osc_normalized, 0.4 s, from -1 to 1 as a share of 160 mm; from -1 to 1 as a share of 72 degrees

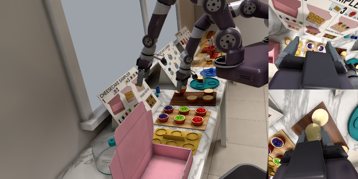R 457 137 79, 27 6 -96, 22 -98 0, 49. L 396 448 261, 27 20 -94, 61 -79 0, 94. Base. Camera -563 995 686, 82 -42 -39, -51 -84 -17

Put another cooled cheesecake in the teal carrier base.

[0.063, -0.318, 0.051, 0.000, -0.002, -0.228, -0.03, 0.000, 0.000, 0.000, 0.000, 0.000, 0.000, -1.00, 0.000, 0.000, 0.000]
